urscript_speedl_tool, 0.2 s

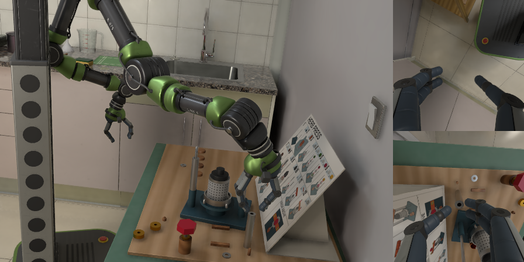R 194 545 956, -4 100 -1, -100 -4 -6, 24, tips 0 -22 145, 12 20 146, -12 20 146. L -281 759 1853, 23 97 8, -92 25 -30, 59, tips 0 39 145, 12 -37 146, -12 -37 146. Base. Camera 1500, 3 35 94, 100 -9 0

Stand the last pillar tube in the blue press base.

speedl(in_tool([-0.001, -0.003, 0.042, 0.00, 0.00, 0.00]), a=5) # right
rq_move(206) # right
set_thumb([0.000, 0.000, 0.000]) # right
set_index([0.000, 0.000, 0.000]) # right
set_middle([0.000, 0.000, 0.000]) # right
speedl(in_tool([0.000, 0.000, 0.000, 0.00, 0.00, 0.00]), a=5) # left
rq_move(135) # left
set_thumb([0.000, 0.000, 0.000]) # left
set_index([0.000, 0.000, 0.000]) # left
set_middle([0.000, 0.000, 0.000]) # left
set_base([0.000, 0.000, 0.00])
